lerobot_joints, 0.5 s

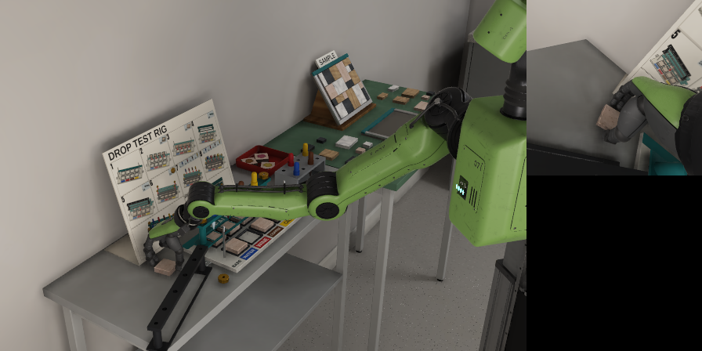R joints 40 22 51 -60 30, 663 -424 8, 1 2 -100, 77 -64 -1, 55, tips 15 12 124, 24 82 126, 6 82 125, -10 40 66. Torso joints 767. Base. Camera 756 939 972, -22 -86 -47, -97 25 0
{"j1.pos": 40.3, "j2.pos": 21.9, "j3.pos": 50.7, "j4.pos": -59.9, "j5.pos": 30.2, "grip.pos": 57, "thumb_x.pos": 14.5, "thumb_y.pos": 11.7, "thumb_z.pos": 124.4, "index_x.pos": 23.6, "index_y.pos": 81.7, "index_z.pos": 125.6, "middle_x.pos": 6.1, "middle_y.pos": 82.1, "middle_z.pos": 125.3, "ring_x.pos": -10.2, "ring_y.pos": 40.5, "ring_z.pos": 65.6, "t1.pos": 767.2, "forward.pos": 0.0, "left.pos": 0.0, "turn_left.pos": 0.0}

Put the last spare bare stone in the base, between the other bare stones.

{"j1.pos": 39.9, "j2.pos": 21.9, "j3.pos": 50.6, "j4.pos": -58.8, "j5.pos": 30.0, "grip.pos": 51, "thumb_x.pos": 14.5, "thumb_y.pos": 16.7, "thumb_z.pos": 124.4, "index_x.pos": 23.6, "index_y.pos": 77.7, "index_z.pos": 125.6, "middle_x.pos": 6.1, "middle_y.pos": 78.1, "middle_z.pos": 125.3, "ring_x.pos": -10.2, "ring_y.pos": 40.7, "ring_z.pos": 65.9, "t1.pos": 767.2, "forward.pos": 0.0, "left.pos": 0.0, "turn_left.pos": 0.0}
